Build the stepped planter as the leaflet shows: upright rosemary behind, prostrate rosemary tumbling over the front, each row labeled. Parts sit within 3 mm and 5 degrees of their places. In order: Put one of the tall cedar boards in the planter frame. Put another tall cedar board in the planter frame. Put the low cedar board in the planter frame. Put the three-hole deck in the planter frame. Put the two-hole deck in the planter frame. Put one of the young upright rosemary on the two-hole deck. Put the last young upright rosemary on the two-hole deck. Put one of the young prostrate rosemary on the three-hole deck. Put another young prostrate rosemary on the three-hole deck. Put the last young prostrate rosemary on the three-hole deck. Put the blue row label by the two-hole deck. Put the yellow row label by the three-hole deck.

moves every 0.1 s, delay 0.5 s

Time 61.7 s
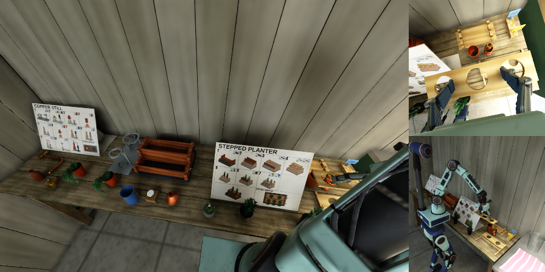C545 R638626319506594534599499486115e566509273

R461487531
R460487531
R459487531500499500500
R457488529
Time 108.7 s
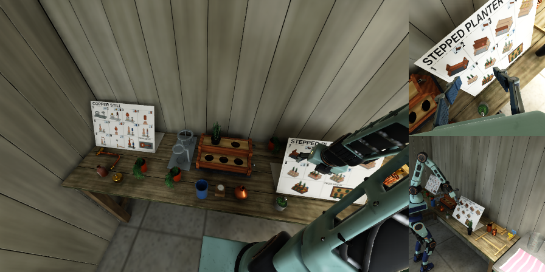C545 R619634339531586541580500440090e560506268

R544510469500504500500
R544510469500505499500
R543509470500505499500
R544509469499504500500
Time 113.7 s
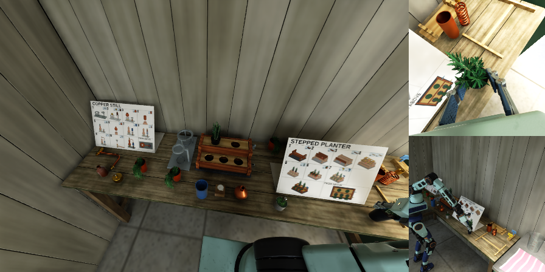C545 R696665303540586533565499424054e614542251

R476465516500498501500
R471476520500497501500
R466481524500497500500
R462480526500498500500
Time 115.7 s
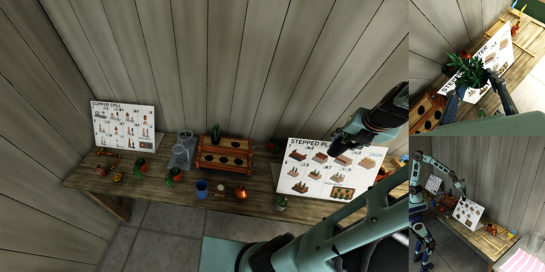C545 R631601347534586539576499435054e553503262

R456512526501496500500
R457515524500497500500
R456520524500497501500
R458524523500496501500
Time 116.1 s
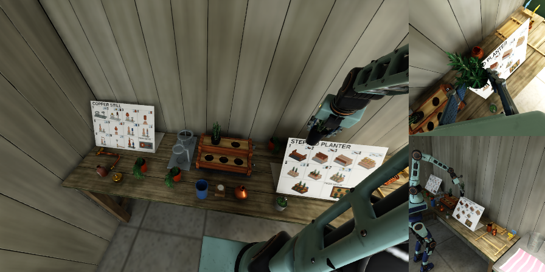C545 R612597359533586540578499438054e547502262

R459527521501496500500
R459529521501497500500e506508526
R461528520500497501500
R462528520500497501500
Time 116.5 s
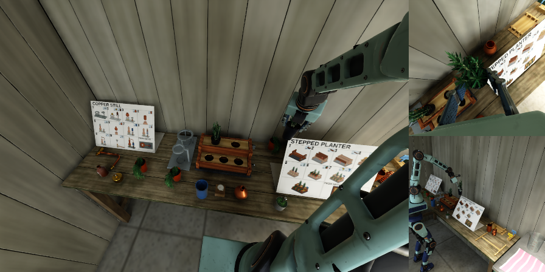C545 R592602370531586542581499442054e547503266

R461529520501497500500
R460528519501497500500
R462528518
R466529517500498501500
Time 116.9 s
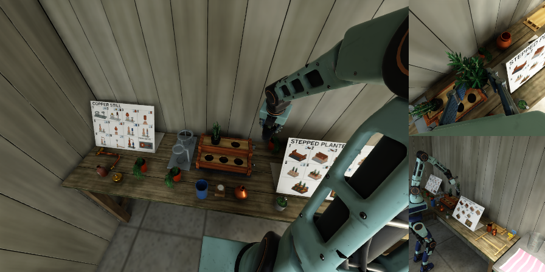C545 R574614380529586543584499446054e550505276

R477525512500498500500
R486519507
R494512502501499501500
R498508500
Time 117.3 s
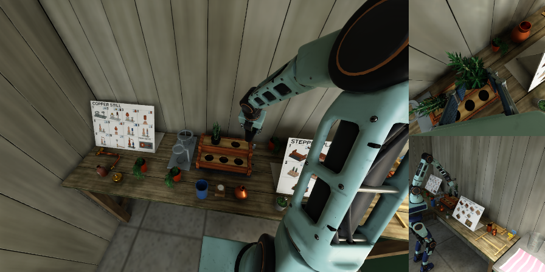C545 R557626388527586544586499449054e548511290

hold
R500501500
hold
hold
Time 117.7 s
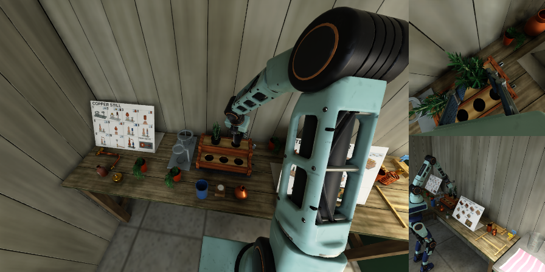C545 R546638394526586544587499451054e544517301

hold
R500507499
R500515498e500506509
R500521498
R501521499
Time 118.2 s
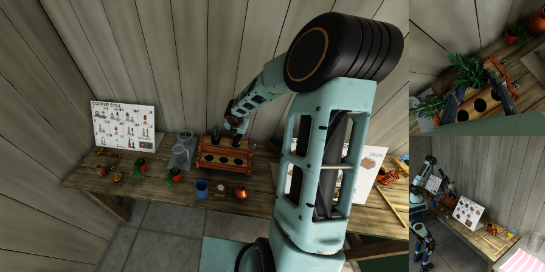C545 R545640394525586545587500452054e544517302

R500520499
R499516500
R500511500
R501507500
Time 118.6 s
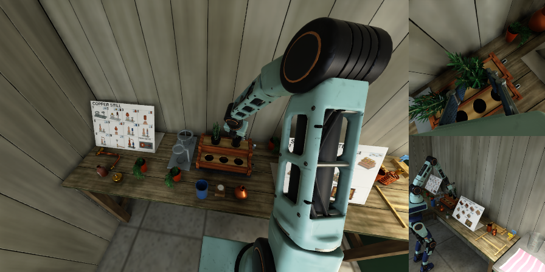C545 R545645394525586545588500452054e543520306

hold
hold
R500501500500500500520
hold
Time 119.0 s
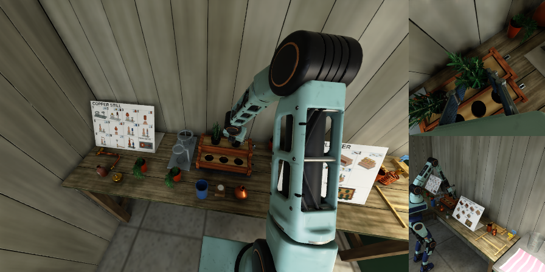C545 R546652394525586545587500452054e541522309

hold
hold
R499498499
R497489494
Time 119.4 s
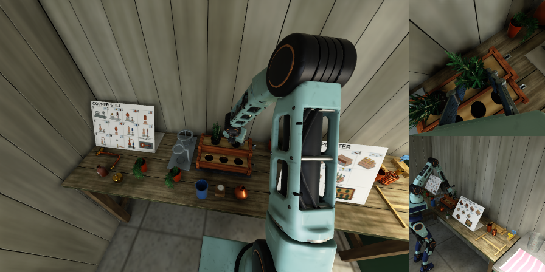C545 R546653394525586545587500452054e541523310

R494478488
R491466482
R487459478
R482462476499500500500
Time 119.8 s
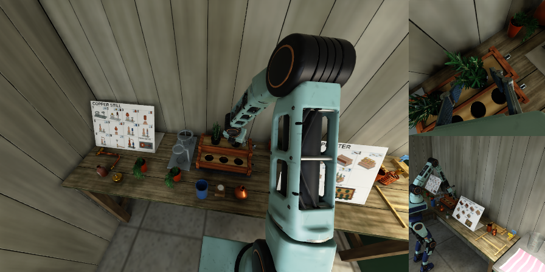C545 R546654394525586545587500452074e541523311

R477472477498500500500
R466483478497499501500
R456492476496499501500
R451501477496499501500
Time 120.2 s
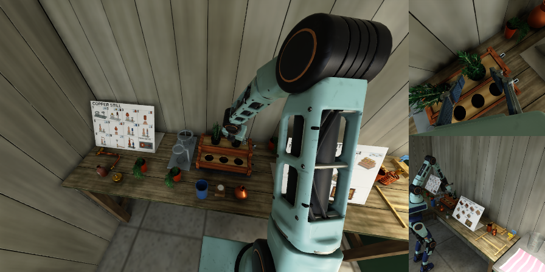C545 R542642388525585546588501452074e541517303

R450506479496498502516
R451510480496498502500e491505509
R450512480495498502500e489507513
R451514482495499502500e486509515
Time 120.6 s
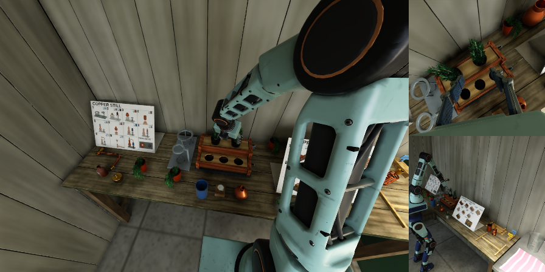C545 R530631378523587544588501452074e538509289

R449514482496498503500
R451514482496498503500
R451514482496498502500
R451515482496498502500
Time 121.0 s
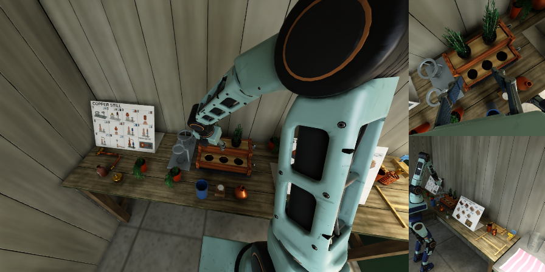C545 R508634368520590539589500455088e533510290

R450516482496498503500
R452519484496498503500
R457522487496498502500e478521519
R469522492e483519517
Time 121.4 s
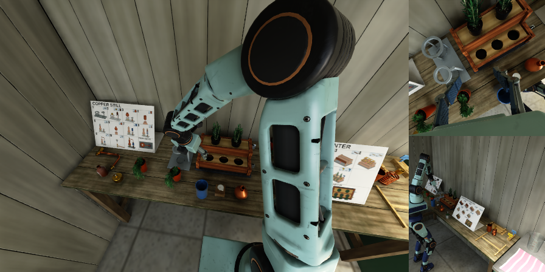C545 R486640360517593534590500457090e526514296

R484519497499499501500e488514512
R494514500
R498509501
R500504501500500501500
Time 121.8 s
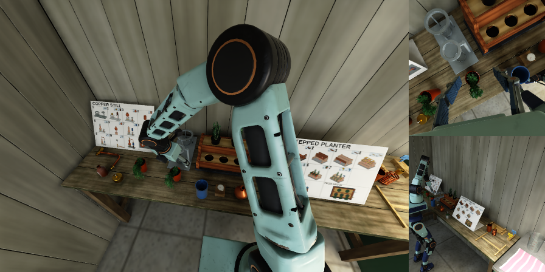C545 R465648352513595528591499459090e516520303

hold
hold
hold
R501506500500503500500
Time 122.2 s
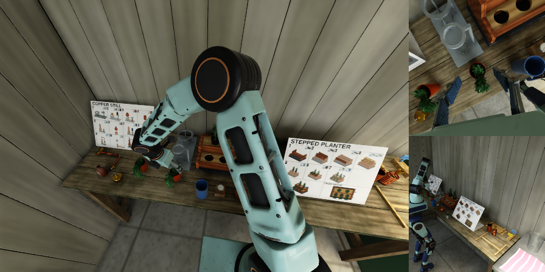C545 R459656351512596527592499460090e510528309

R502513501500506501500
R503520503500505501500
R504523505500503500500
R503523505
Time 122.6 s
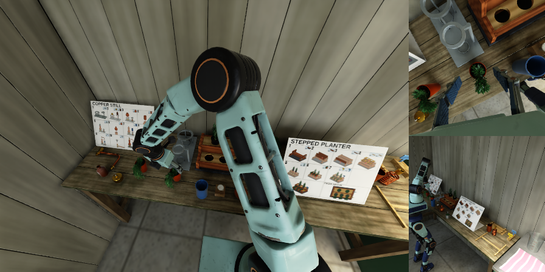C545 R459656351512596527592500460090e510528309

R502519505
R502512503
R501507502
R501503501
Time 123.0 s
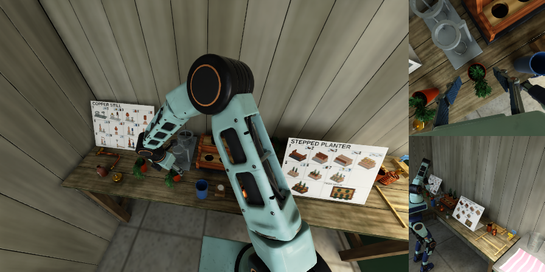C545 R460663352513596526589500454090e508530311

hold
R500500500
R499500500500500500460
R499500500500500500460
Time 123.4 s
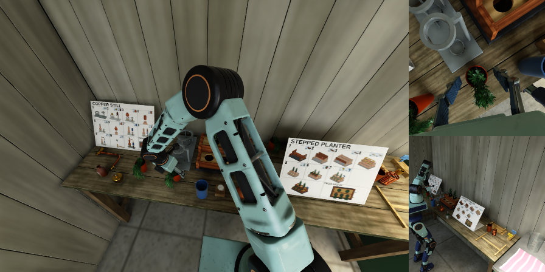C545 R461670354513596526589500454090e504536314

R500500500500500500460
R500500500500500500460
R500500500500500500460
R500500500500500500490
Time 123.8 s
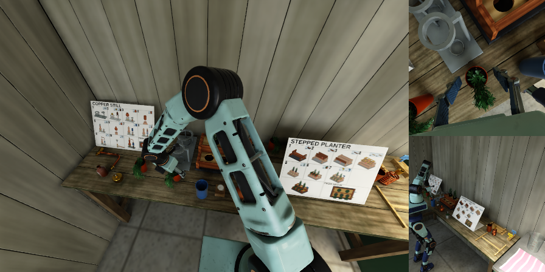C545 R461670354513596526589500454090e504536314

R500500500500500500490
R500500500500500500490
hold
hold
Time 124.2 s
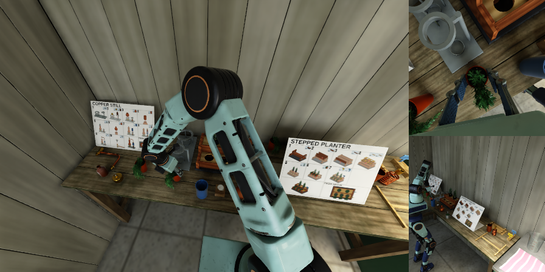C545 R461670354513596526589500454055e504536314

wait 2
R500488500
R500474500
R501459500e518479489
R502451501e522476485
R505448502e522475482
R509449504500499500500e523476481
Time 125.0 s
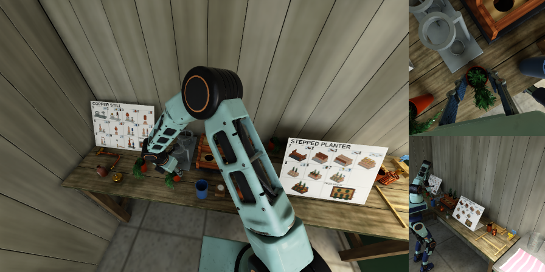C545 R461670354513596526589500454054e504536314

R521458507500498499500
R533468511500497499500
R542479514500496500500
R547489515499495500500
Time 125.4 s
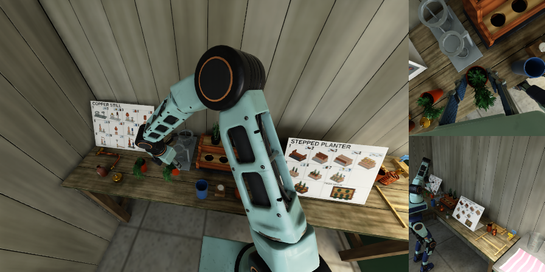C545 R461651354513596526589501454054e511527309

R550496517499495499500
R551499518500496499500
R552500517500496499500e525495493
R551500516500495499500e526497494
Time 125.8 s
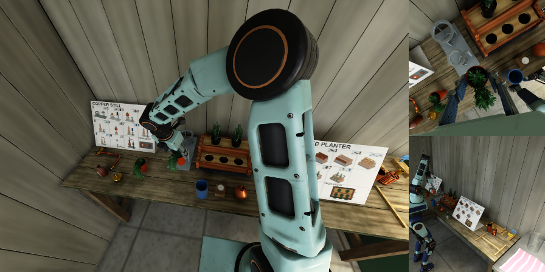C545 R472634358512596527590501457054e522517300

R551501517500495499500
R549504516500495500500
R547510516500495500500
R543517514500496500500
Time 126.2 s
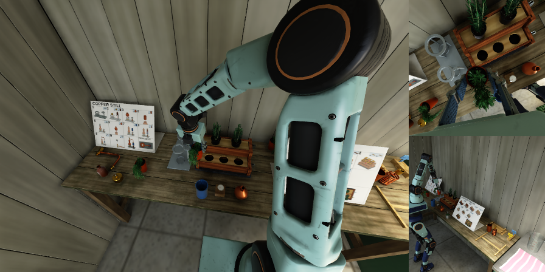C545 R494633365510596527593500464054e534513295

R531526510501497499500
R517532506501498499500
R506531502
R501524500500500500500
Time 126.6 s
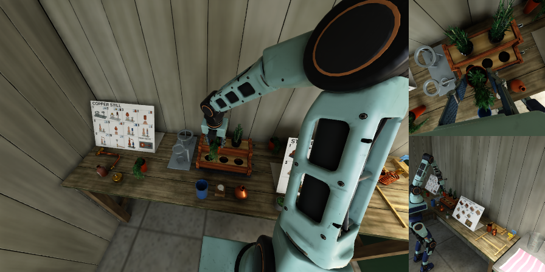C545 R518635374508596527596500473054e547512294

R500515499
R500509499
hold
hold
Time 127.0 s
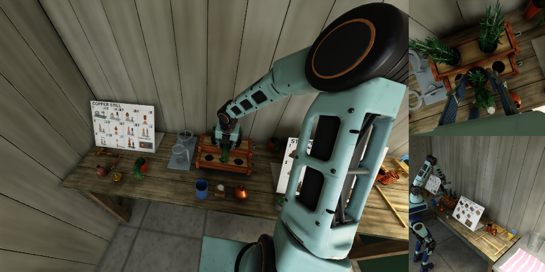C545 R528646377507596528597500476054e550516299

hold
R500500500
hold
hold
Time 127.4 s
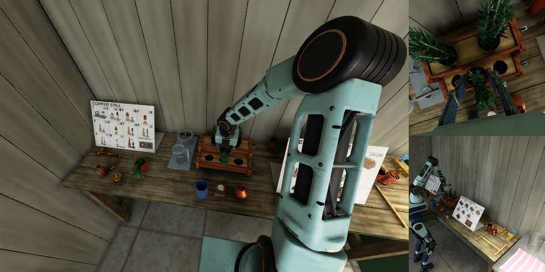C545 R528652377507596528597500476054e549519304

hold
R500507499
R500516499
R500520500e498509513
R500521500
R500520500501501501500
R499517499
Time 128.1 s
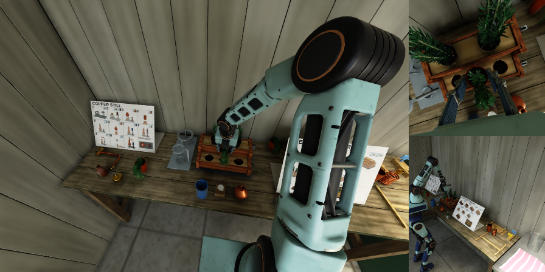C545 R528652377508596528597500475054e548519304

R500511499500500500500
R501506500
R500503500
hold
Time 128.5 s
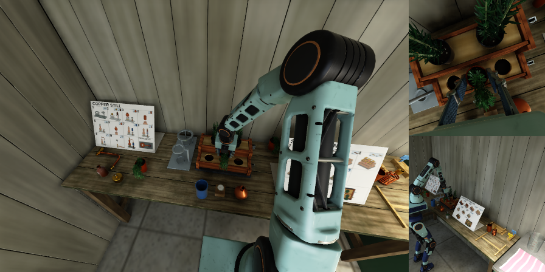C545 R528662376507596528597500475054e547523310

hold
R500500500
hold
hold
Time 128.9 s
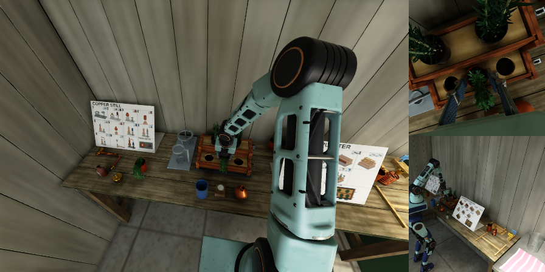C545 R528666377507596529597500475054e544525313

hold
R500500500500500500516
hold
hold
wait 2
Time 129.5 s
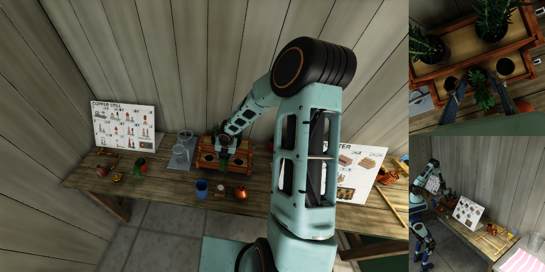C545 R528666376507596529597500475054e544525313

R499492498
R499481494
R496470490
R493463488
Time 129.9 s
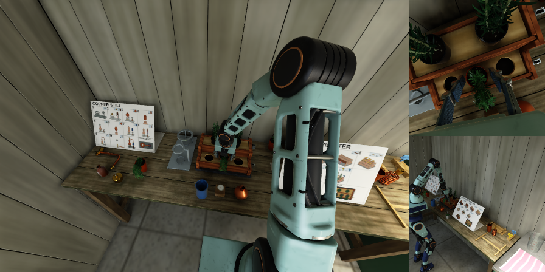C545 R528666376507596529597500475070e544525313

R481466488500499500500
R468473489500498500500
R456481491500498500500
R450489493500497500520e483499501
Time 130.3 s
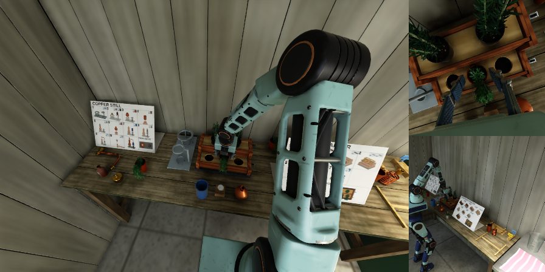C545 R527658374507595529597500475070e546520307

R447494495500497500500e481504507
R446499496500497500500e479507510
R446501497501497500500e477509511
R447502497501497500500
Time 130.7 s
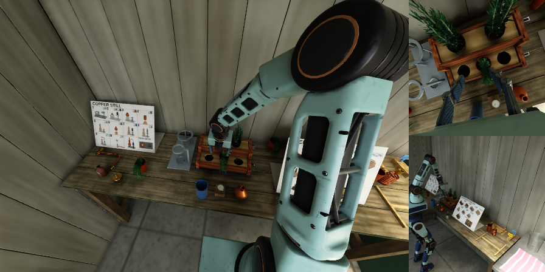C545 R515646369506595530597501477070e542514298

R447502497501497500500
R447503497501497500500
R446503497501496501500
R447503497501496501500
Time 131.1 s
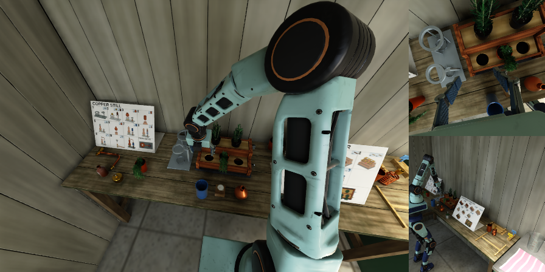C545 R494644367506595530598500481090e536516300

R447502497501497501500
R445503497501497500500e472520511
R446503497501497500500
R448503497501497501500
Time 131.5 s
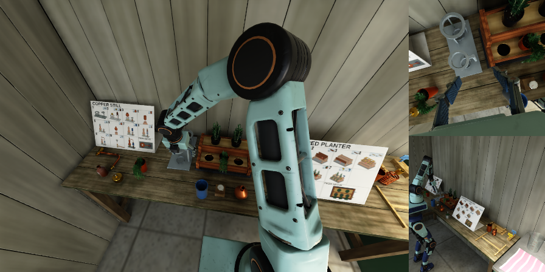C545 R470645366505595531599500485090e524521306

R446503497501497501500
R446504498501496501500
R448508499
R451512501501497501500
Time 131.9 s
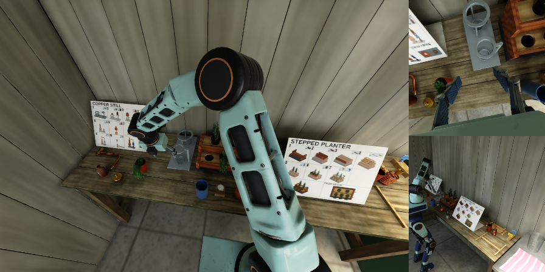C545 R447647364504595532599499490090e511528310

R464515503e476529503
R479516504501498501500
R491513504
R497508504
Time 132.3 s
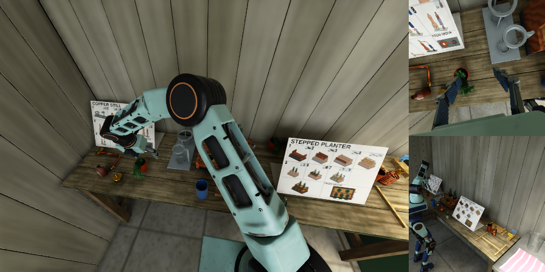C545 R423648363502594533600500494090e497539312

R500504502
hold
R500500500
hold
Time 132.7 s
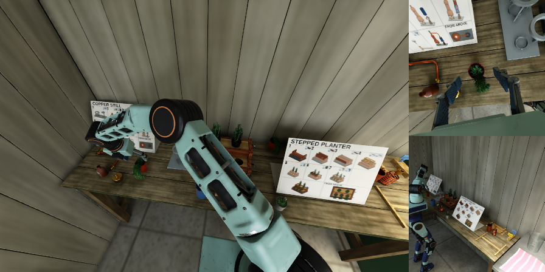C545 R410655364501594533600500497090e485553313

R500501500
R500507500500502500500
R501515500500504500500
R500521502500504500500
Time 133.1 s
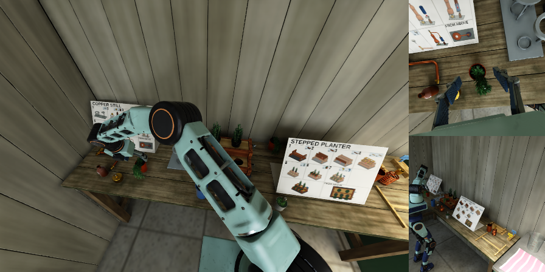C545 R410656365500594534600500497090e485553314

R500522505
R501521506
R501517506
R500512505
R500508503
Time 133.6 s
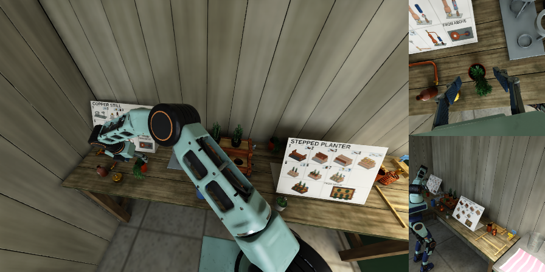C545 R410660364501594533600500494090e484555314

R500504502
hold
hold
R500499500500500500460
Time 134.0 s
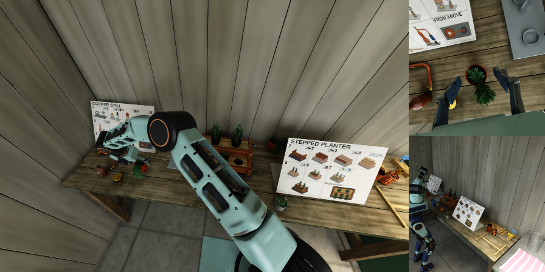C545 R410668367502594534600500493090e481561315

R500499500500500500460
R500500500500500500460
R500500500500500500460
R500500500500500500460
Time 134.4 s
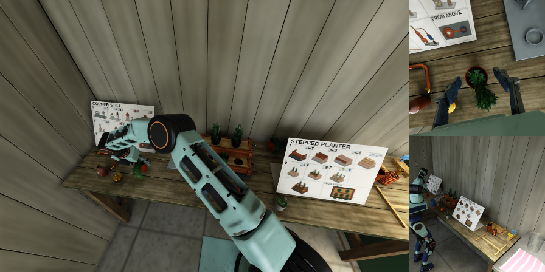C545 R410671368502594534600501493090e481563315

R500500500500500500490
R500500500500500500490
R500500500500500500490
hold
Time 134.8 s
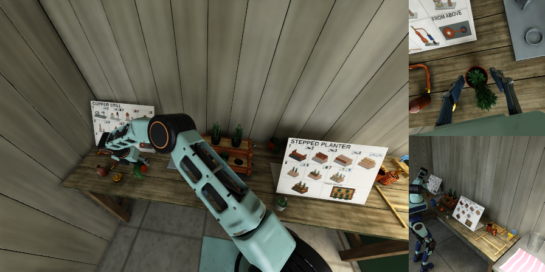C545 R410670368502594534600501493068e481563315

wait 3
R500489500
R500475500
R500460500e509480498
R501453500e511478497
R504448501e512475496
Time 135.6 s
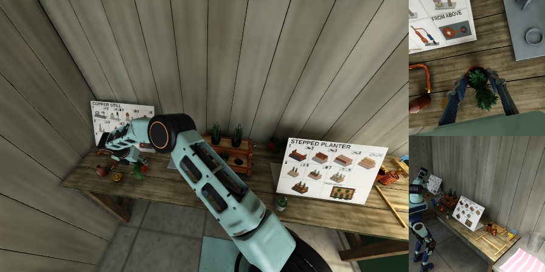C545 R410670368502594534600501493054e481563315

R508449501500501499500e514475495
R518454502500502499500
R528460503500502500500
R538467505500503500500
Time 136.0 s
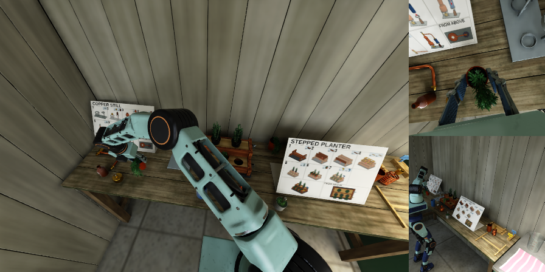C545 R410661368502594534600501493054e483557315

R544474506500504499500
R548481506499504499500
R549487506499504499500
R551490506500504499500e533478494
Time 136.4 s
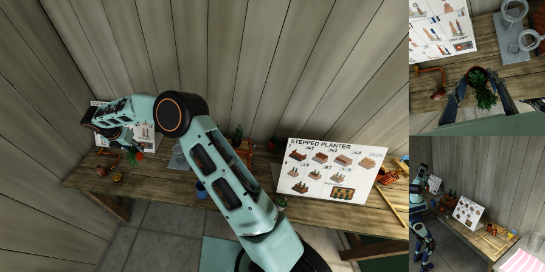C545 R416637368502594534600500491054e494541312

R551493506500504500500
R552496506499505500500
R552498506499505499500
R551501506499504499500
